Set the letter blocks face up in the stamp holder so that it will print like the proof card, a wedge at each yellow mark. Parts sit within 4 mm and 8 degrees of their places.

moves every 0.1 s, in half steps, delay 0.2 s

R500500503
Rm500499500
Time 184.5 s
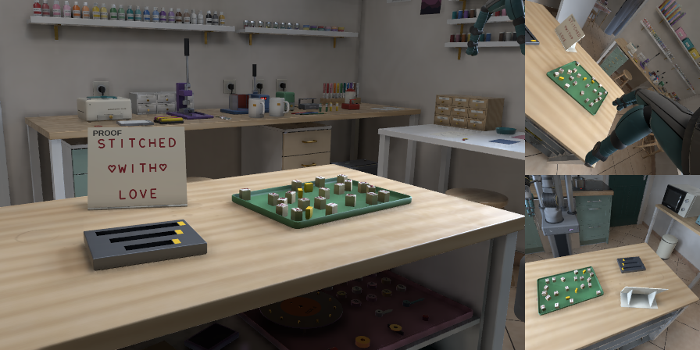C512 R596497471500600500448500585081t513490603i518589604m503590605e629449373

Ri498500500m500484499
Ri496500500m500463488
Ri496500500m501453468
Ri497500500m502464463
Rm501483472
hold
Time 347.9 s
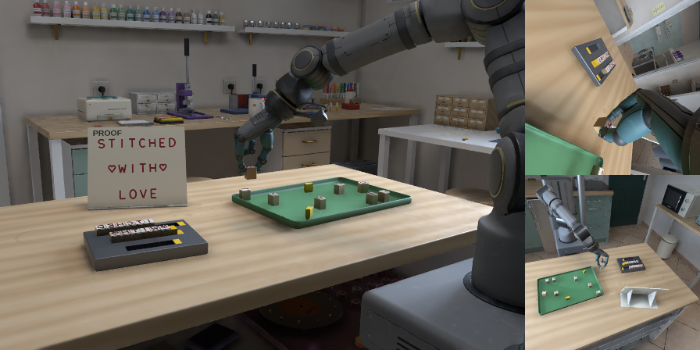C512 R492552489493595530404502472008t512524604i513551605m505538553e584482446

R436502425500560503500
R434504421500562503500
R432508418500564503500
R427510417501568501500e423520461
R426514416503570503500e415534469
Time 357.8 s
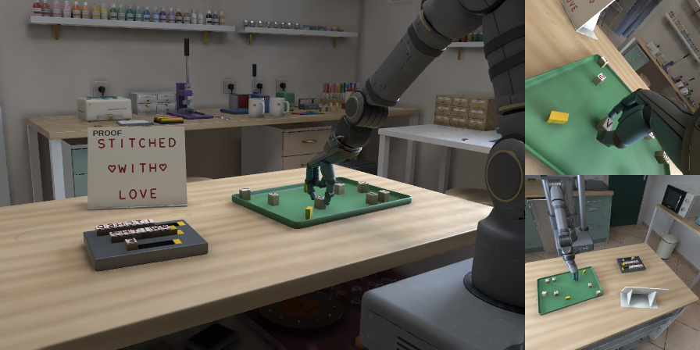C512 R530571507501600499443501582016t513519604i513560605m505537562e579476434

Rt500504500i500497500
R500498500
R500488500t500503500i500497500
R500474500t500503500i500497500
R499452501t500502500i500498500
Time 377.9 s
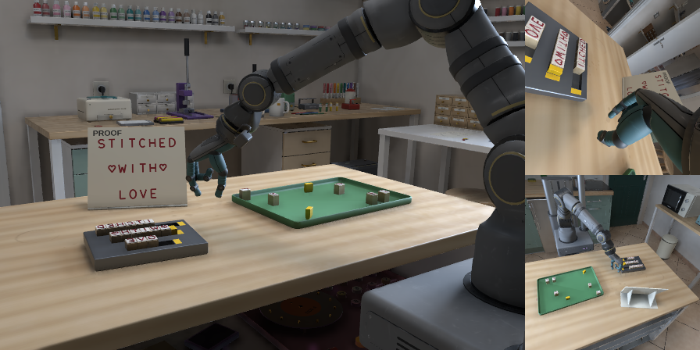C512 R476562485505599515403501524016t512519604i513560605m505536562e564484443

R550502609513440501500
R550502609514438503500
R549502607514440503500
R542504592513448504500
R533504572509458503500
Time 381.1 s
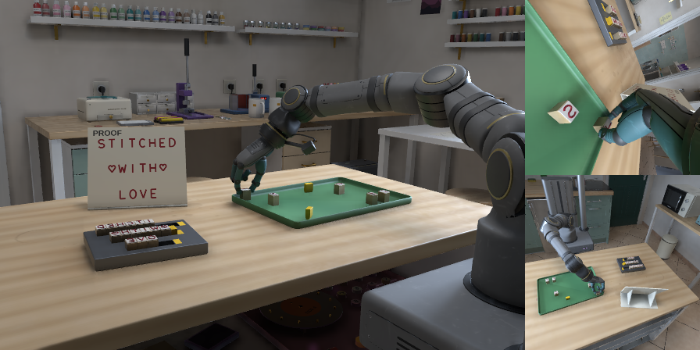C512 R491571522486595528412501453008t512524605i513553606m505536562e577516472

R497434494500504500500i502489496
R484430473500516500500i502488496m500500497
R470440448500530500500m500500497
R456464422500546500500
R447486406500554500500m500500497
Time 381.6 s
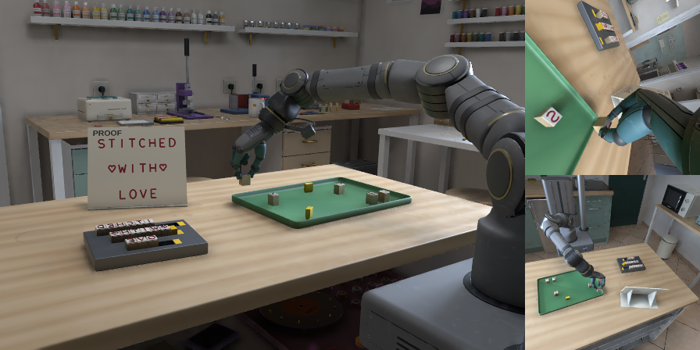C512 R490561520487595528410501456007t512525604i513552605m505536559e577511470

R446502398499560501500
R447508397499562501500
R450508397499562501500t502513496m500500498
R451504396500562500500e423440387
R456502394499564501500
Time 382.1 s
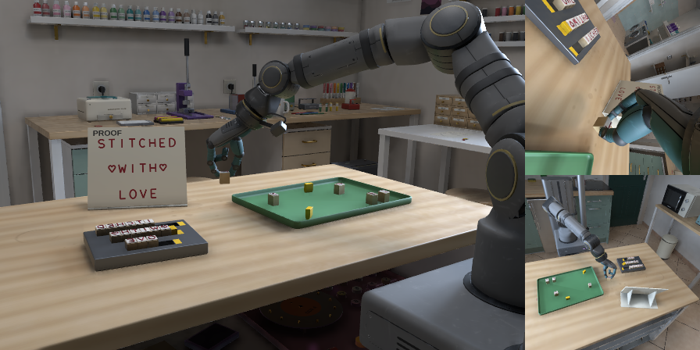C512 R480558501500595531400502493007t512525604i514552605m505536556e572491455

R460502396500564503500m500501499
R461502394500564503500
R464502394501566501500
R465502393501566501500
R468504393501566501500
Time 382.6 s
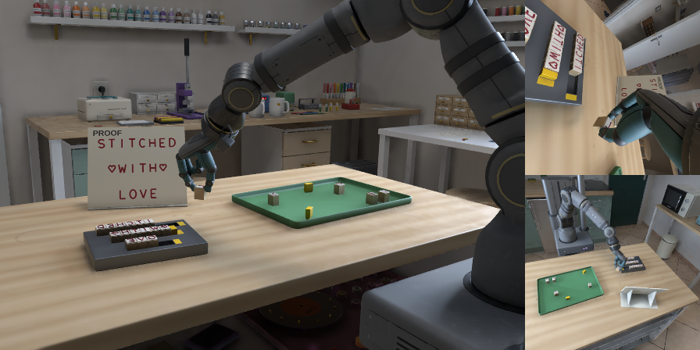C512 R470559478513595528408502539007t513525604i514552605m505537553e557482432

R472506391500564500500
R475506394500562500500
R480506407500554500500
R485504427500544500500
R491502452500530500500
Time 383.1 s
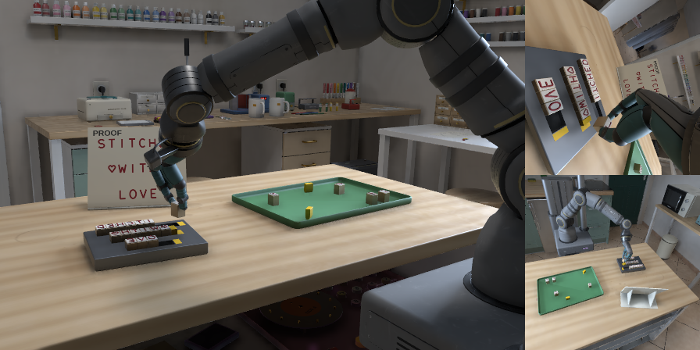C512 R464560455525595519437501577007t513525604i514552605m505537553e545487420

R494502469500518500500
R497500483500510500500
hold
R500500497
hold
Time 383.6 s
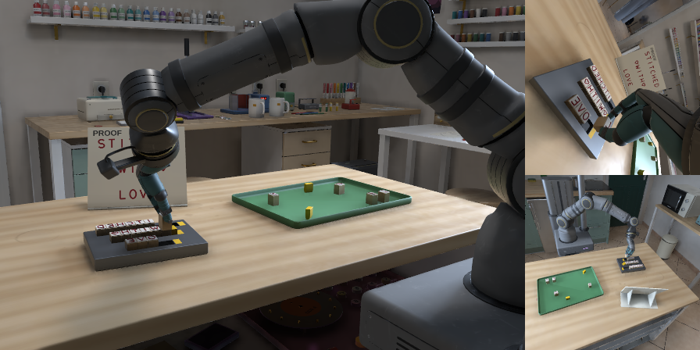C512 R462561443528595513456501590007t513525604i514552605m505537553e538493415

hold
hold
R501498501499500501500
R503502503497502506500
R501506504496502507500
R501512504496502507500
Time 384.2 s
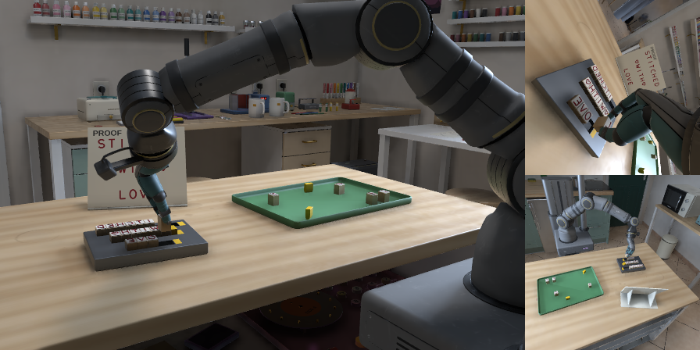C512 R461561443528595513456501590007t513525604i514552605m505537553e538493415

R500512503
R499514501
R500514500
R500514500
R500512500
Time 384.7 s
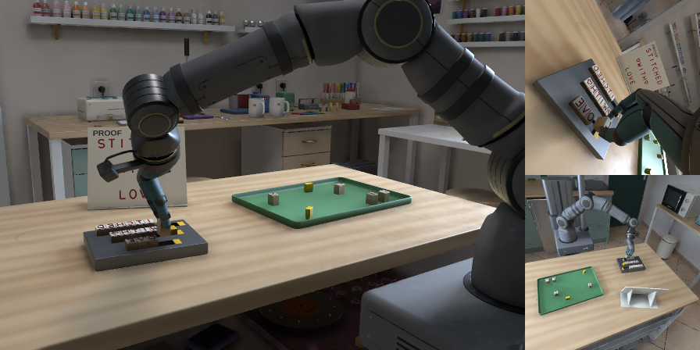C512 R461564443525596510457501590007t513525604i514552605m505537553e538492415

R499512501
R500512503
R501510501
R501510501
R500510500
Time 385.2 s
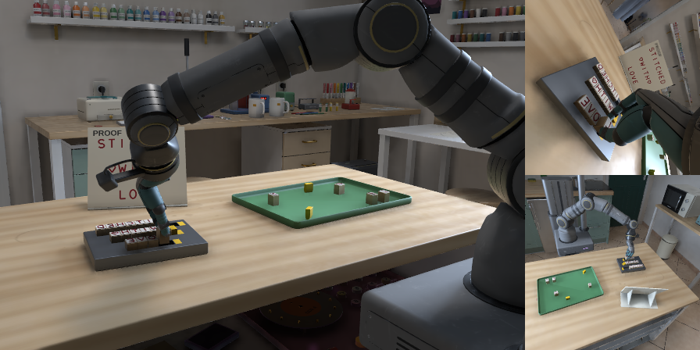C512 R461567443525596510457501590007t513525604i514552605m505537553e537494415

R497510500
R497508500
hold
hold
hold
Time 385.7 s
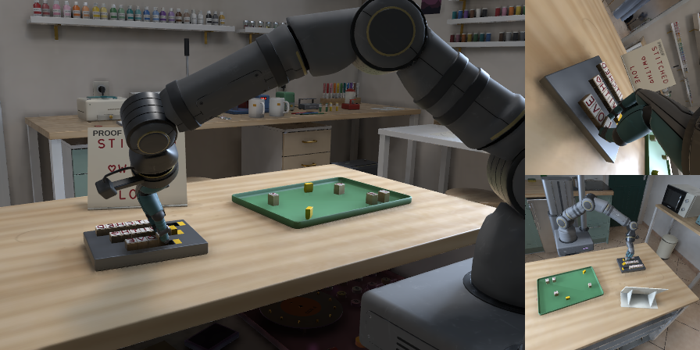C512 R460569443525596510457501590007t513525604i514552605m505537553e536495415

R501500501t502509498i501492498
R501502501t500502500i500498500
Rt500499500i500501500
R501500501t500498500i500501500
R501490501t500498500i500502500
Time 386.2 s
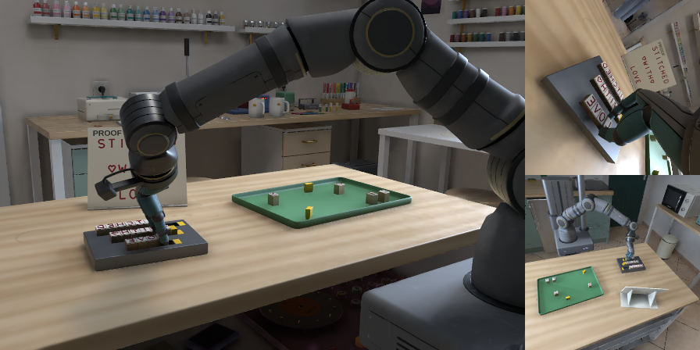C512 R460569443525596510457501590008t513524604i513553605m505537553e536495415

R503478503t500498500i500502500
R507458504500502500500t500497500i500503500
R517444511500506503500i500504500m500499503
R544454529497516506500m500499506
R572472552497526509500m500499506
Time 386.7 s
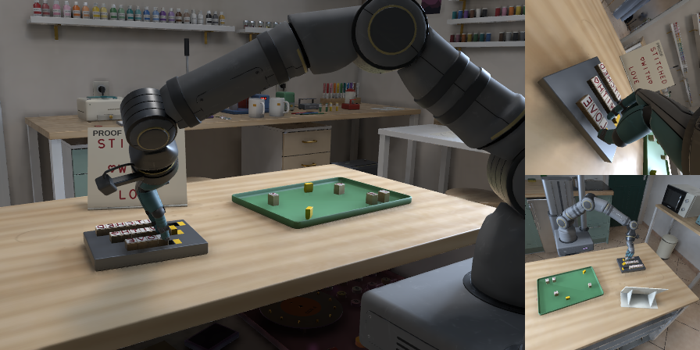C512 R461567443525596510457501590013t513521604i513556606m505537553e537494415

R595490569496534510500i499501500m500500505
R608500576497536511500m500500504
R612504577497538511500m500500502
R614504579497538511500m500501502
R614504579499540513500
